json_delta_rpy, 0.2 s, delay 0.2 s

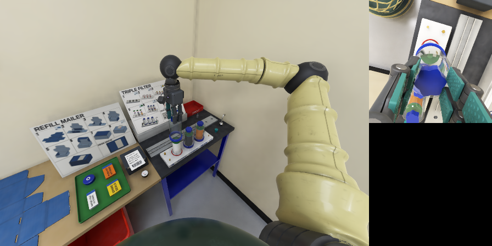R 623 -117 1105, 0 0 -100, 94 35 0, 39. Base. Head -16 39. Camera 133 -24 1466, 75 -22 -63, -28 -96 0

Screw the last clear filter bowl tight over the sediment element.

{"arm": {"position": {"x": -0.3, "y": 0.1, "z": -7.6}, "grip": 0.23}}
